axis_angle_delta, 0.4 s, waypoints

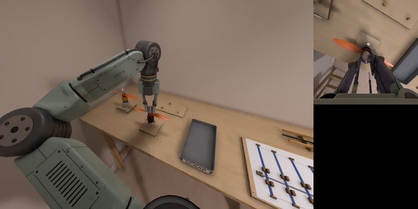R 601 182 141, 0 1 -100, 30 -95 -1, 23. Base. Head 18 37. Camera 238 27 462, 75 25 -61, 32 -95 0

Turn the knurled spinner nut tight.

position: 0.0 0.0 0.0; rotation: -0.02 -0.01 -1.00 31.2; gripper: 1.8
base: 0.0 0.0 0.0
